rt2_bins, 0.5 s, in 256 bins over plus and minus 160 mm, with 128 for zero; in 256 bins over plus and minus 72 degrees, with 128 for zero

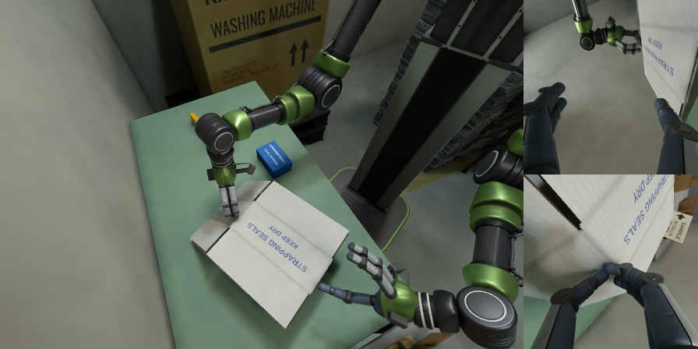R 673 -219 942, 42 57 -71, 38 60 70, 0, tips 0 -11 145, 12 1 143, -12 11 147. L 634 81 1038, 30 -95 12, 39 0 -92, 126, tips 0 72 146, 12 -71 147, -12 -71 147. Base. Camera 793 55 1553, -36 -41 -84, -69 72 -5

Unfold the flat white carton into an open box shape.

0 127 132 125 128 129 129 245 128 127 128 128 135 131 128 128 128 128 127 128 128 128 128 0 128 128 128 128 128 128 128 128 128 128 128 128
